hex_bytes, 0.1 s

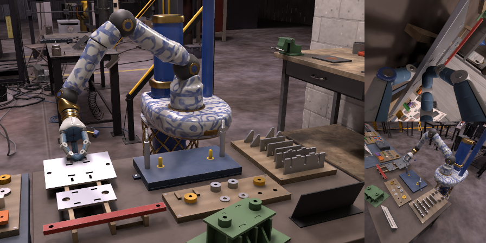R -330 510 1108, 28 58 -77, 20 -82 -54, 4, tips 0 -13 146, 5 7 144, -5 7 143. Base. Camera 1388, 0 33 94, 100 0 0

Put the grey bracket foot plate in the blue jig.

8008857C48B88077E1C368008008008067FA80C800800800800800800
